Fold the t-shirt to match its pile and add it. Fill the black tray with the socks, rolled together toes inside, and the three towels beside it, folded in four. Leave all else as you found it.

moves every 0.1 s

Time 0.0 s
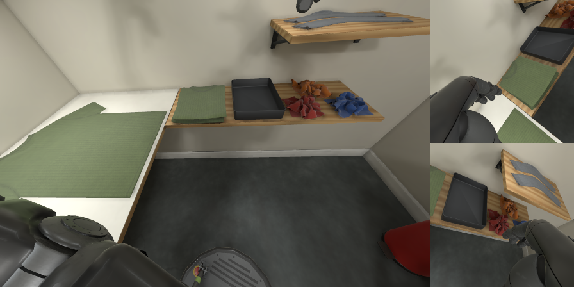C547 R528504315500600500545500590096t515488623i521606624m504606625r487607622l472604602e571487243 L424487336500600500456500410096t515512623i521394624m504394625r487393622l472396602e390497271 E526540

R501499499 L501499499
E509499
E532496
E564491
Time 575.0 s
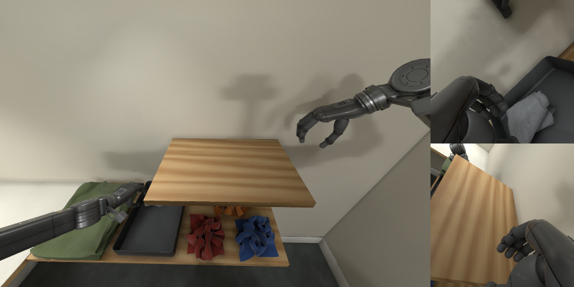C535 R574563340488599505407487535044t515517625i521577625m504576626r488577622l472579609e627555269 L414646347509595531473532409039t515480624i521427625m504426625r487426621l472424609e364572252 E500535

B499500500
B491498500
B477495500
B463492499
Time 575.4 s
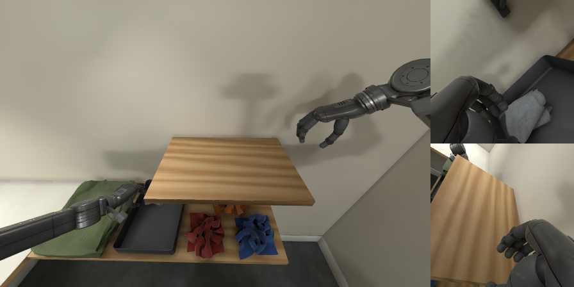C535 R574563340488599505407487535044t515517625i521577625m504576626r488577622l472579609e628555265 L414647346510595530473532409039t515480624i521427625m504426625r487426621l472424609e365572248 E500535

B454490499
B451489499
B456490499
B467492499
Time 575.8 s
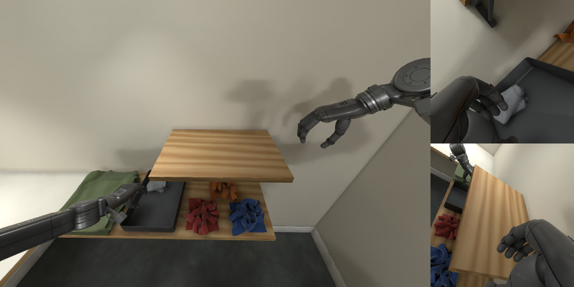C535 R574562340488599506407486535044t515517625i521577625m504576626r488577622l472579609e627555271 L413645348509594532473533410039t515480624i521427625m504426625r487426621l472424609e364572254 E500535

B483496500
hold
hold
hold
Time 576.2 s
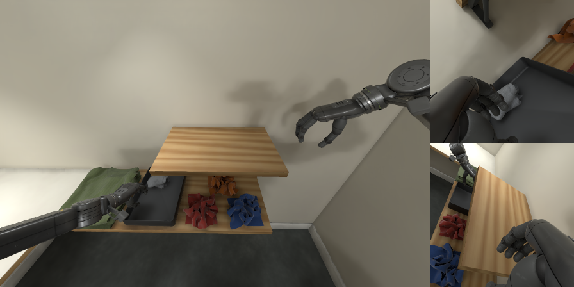C535 R574563341488599505407487535044t515517625i521577625m504576626r488577622l472579609e626555270 L414647348509595531473532409039t515480624i521427625m504426625r487426621l472424609e364572253 E500535

hold
hold
hold
hold
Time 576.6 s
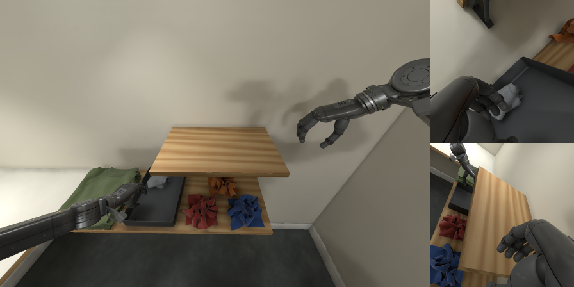C535 R574563340488599506407487535044t515517625i521577625m504576626r488577622l472579609e627555270 L414646347509595531473532409039t515480624i521427625m504426625r487426621l472424609e364572253 E500535

hold
hold
hold
R500499497 L501498497
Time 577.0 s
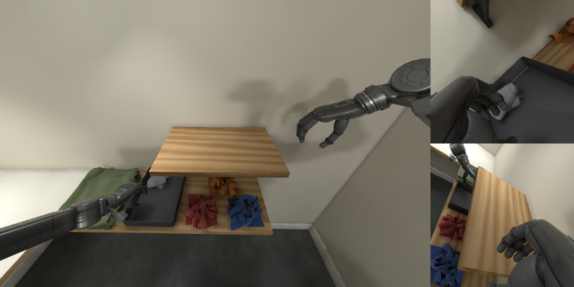C535 R574563340488599505407487535044t515517625i521577625m504576626r488577622l472579609e627555269 L414646347509595531473532409039t515480624i521427625m504426625r487426621l472424609e364572252 E500535

R502500489500502501500t500494500i500506500m500506500r500506500l501505500 L505494488500501500500t500506500i500494500m500494500r500494500l500494500
R504503481501503502500t500489500i500511500m500512500r500511500l500511500 L510492476501502500500t500511500i500489500m500489500r500488500l500489500
R507509472501505503500t500488500i500512500m500512500r500512500l501509500 L516491464501504500500t500515500i500485500m500485500r500485500l500486499
R507514466502507504500 L523491457501505500500
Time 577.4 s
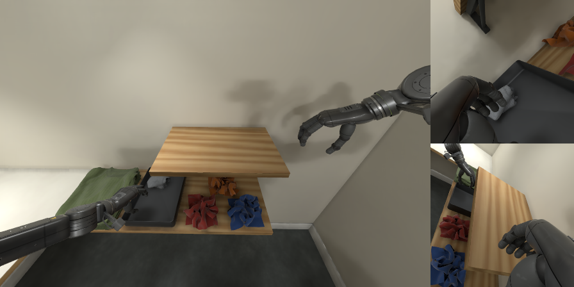C535 R575564336486599506408485537059t515510625i521584626m504584626r487585622l472588609e630556261 L416645341510594531471533410053t515487625i521419626m504419625r487418621l472415610e363570247 E500535

R506518467501508504500l500502499 L528492460501505500500
R504521473501507504500 L531494467501506499500
R502524481501506504500 L534498477501506499500
R500527487501506503500 L538501484500505500500
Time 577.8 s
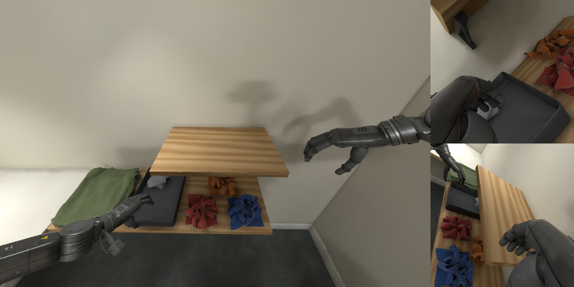C535 R577572324482598510414480546070t515505625i521589626m504589626r487590622l473588609e635557244 L427642327513594532465534413070t515496625i521411625m504410625r487410621l472409608e362568244 E500535

R498530491501505503500 L543503488499504500500
R496534492502505503500 L547504489499504500500
R495536492502505503500 L549505491500504500500e512528525
R495539492502505502500 L552505492500505500500e516531529
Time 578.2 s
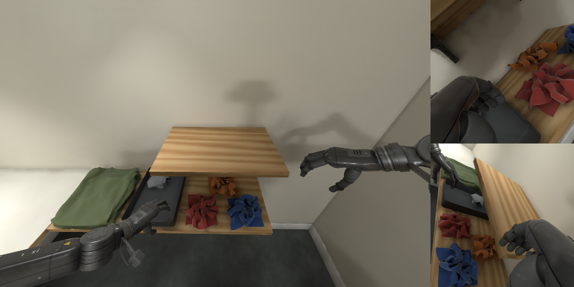C535 R576584320479597514418475552070t515505625i521589626m504589626r487590622l473588610e636555232 L445643321514594531460534415070t515496624i521411625m504410625r487410621l472409608e365578251 E500535

R494540494502505502500 L552505494500505500500e520533531
R493541495502505503500 L552506495500504500500e524535530
R492542497502506503500 L549507497500504500500e526534529
R492543498501506502500 L546507498500504500500e528531527
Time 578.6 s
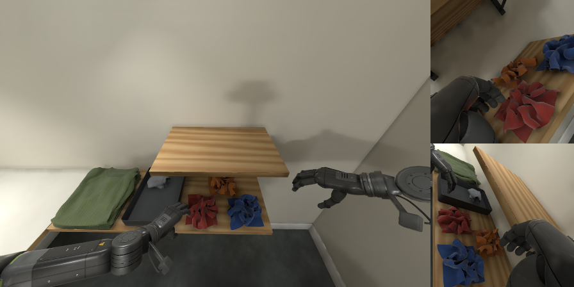C535 R573600318477596518423471557070t515505625i521589626m504589626r487590622l473588610e636554228 L466645319516594530455534418070t515496624i521411625m504410625r487410621l472409608e374591263 E500535

R491543500501508501500 L543507499e530529525
R489543501501509501500 L541507500e532528522
R488540501501509501500 L536507501e530525518
R487537501501508501500 L531507501e527521515
